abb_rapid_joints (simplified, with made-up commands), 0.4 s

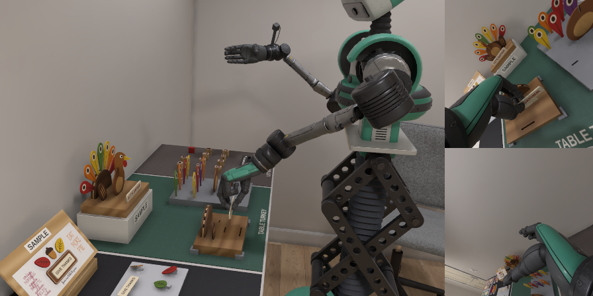R joints 8 43 14 123 -87 48 -118, 471 -200 458, 16 99 -1, 99 -16 -5, 96, tips 15 -12 123, 21 106 124, 4 106 125, -13 107 122, -28 104 102. L joints 74 87 -112 128 11 -51 79, 380 347 81, 7 18 -98, -100 -5 -8, 0, tips 15 -41 123, 22 -53 125, 5 -53 125, -10 -43 56, -22 -41 51. Torso joints 344. Base. Camera 202 1407 589, 19 -93 -30, -98 -21 5
T_ROB_R: MoveAbsJ [8.3,43.1,14.5,122.6,-87.3,48.1,-117.9], v10, fine, tool0;
T_ROB_R: g_MoveTo 96.0;
T_ROB_R: Set_thumb [14.9,-12.0,123.1];
T_ROB_R: Set_index [21.1,105.7,124.2];
T_ROB_R: Set_middle [3.9,106.3,125.3];
T_ROB_R: Set_ring [-12.5,106.7,121.6];
T_ROB_R: Set_little [-28.1,104.4,102.2];
T_ROB_L: MoveAbsJ [74.0,87.1,-111.7,127.9,10.8,-51.2,79.0], v10, fine, tool0;
T_ROB_L: g_MoveTo 0.0;
T_ROB_L: Set_thumb [15.1,-40.6,123.3];
T_ROB_L: Set_index [22.4,-53.2,125.2];
T_ROB_L: Set_middle [5.0,-53.2,124.6];
T_ROB_L: Set_ring [-10.0,-43.1,55.5];
T_ROB_L: Set_little [-21.8,-41.4,50.7];
Set_torso [343.7];
Set_base [0.0,0.0,0.0];

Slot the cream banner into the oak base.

T_ROB_R: MoveAbsJ [8.3,43.1,14.4,122.5,-87.3,48.1,-117.9], v10, fine, tool0;
T_ROB_L: MoveAbsJ [71.8,96.5,-112.1,127.5,8.1,-42.4,76.7], v150, fine, tool0;
T_ROB_L: Set_thumb [16.6,-59.1,115.4];
T_ROB_L: Set_index [20.4,-41.4,120.2];
T_ROB_L: Set_middle [5.0,-44.6,120.2];
T_ROB_L: Set_ring [-10.2,-43.4,55.3];
T_ROB_L: Set_little [-21.0,-40.6,51.4];
Set_base [-0.2,0.0,0.0];
